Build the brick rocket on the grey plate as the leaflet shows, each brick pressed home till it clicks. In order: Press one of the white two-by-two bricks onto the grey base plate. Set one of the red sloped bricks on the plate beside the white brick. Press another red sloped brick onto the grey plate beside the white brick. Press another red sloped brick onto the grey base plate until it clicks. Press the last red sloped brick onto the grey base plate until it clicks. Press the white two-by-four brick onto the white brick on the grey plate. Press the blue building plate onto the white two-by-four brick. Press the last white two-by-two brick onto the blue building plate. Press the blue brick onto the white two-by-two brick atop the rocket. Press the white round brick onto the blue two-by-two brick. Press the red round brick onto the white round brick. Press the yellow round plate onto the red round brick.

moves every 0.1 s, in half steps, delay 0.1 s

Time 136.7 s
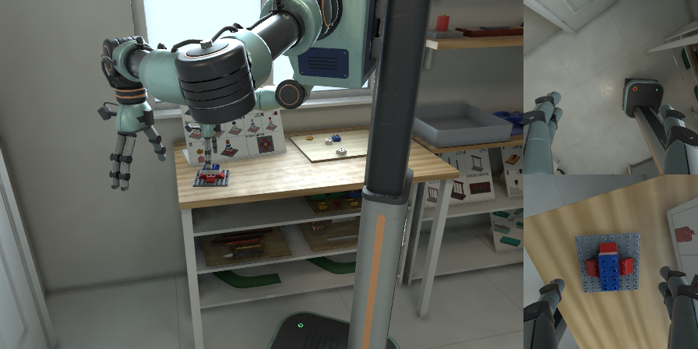C526 R452662615501600501499499600126t500426646i512574647m488574647e526593587 L437600457500600500536500593126t500575645i512426647m488426647e487539395

R507498505t500504500i500495500m500495500
R531492526500496500500t500512500i500487500m500488500
R556486551499492502500m500489500
R575488564497488503500t500509499i500490499m500490499
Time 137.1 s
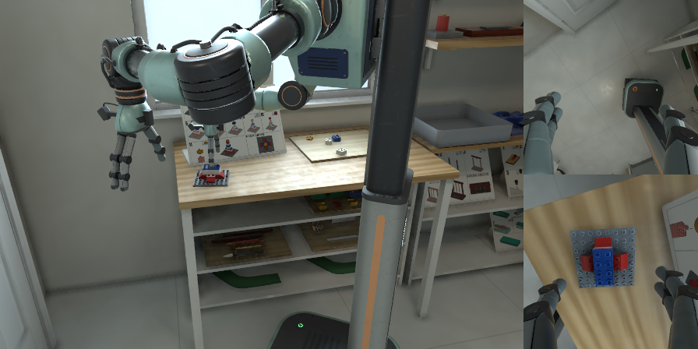C526 R456661618501600502497498600115t500433646i512565647m488565647e528594588 L437600457500600500536500593126t500575645i512426647m488426647e487539395

R584494567497484503500t500507499i500490499m500490499
R588496567497484503500t500506500i500489500m500489500
R588498562497484503500t500506500i500488500m500488500
R590500561497484503500t500507500i500488500m500488500
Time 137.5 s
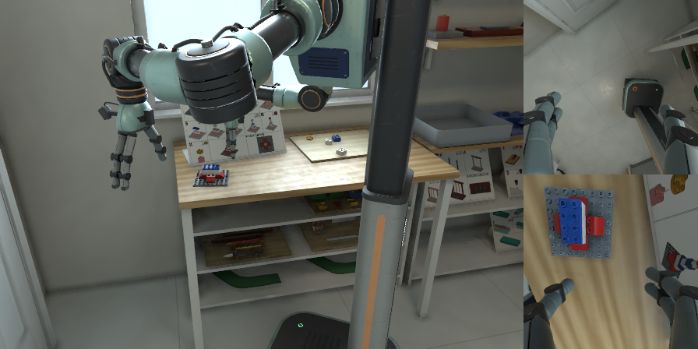C526 R474659633498600499486500599093t500442646i512552647m488552647e545598599 L437600457500600500536500593126t500575645i512426647m488426647e487539395

R592500557497484503500t500508500i500488500m500488500
R593500554497484503500t500508500i500495500m500495500
R594500552497484503500t500509500i500495500m500495500
R595502550497484503500t500509500
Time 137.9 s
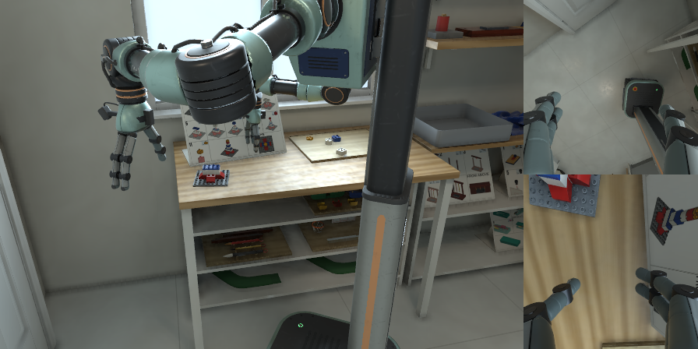C526 R493660645496600497474502597073t500451646i512541647m488541647e565596612 L437600457500600500536500593126t500575645i512426647m488426647e487539395

R598502547499484504500t500504500i500499500m500499500
R599502543499484504500t500502500i500495500m500495500
R598502540497484503500t500503500i500499500m500499500
R599504539497484503500t500504500i500497500m500497500
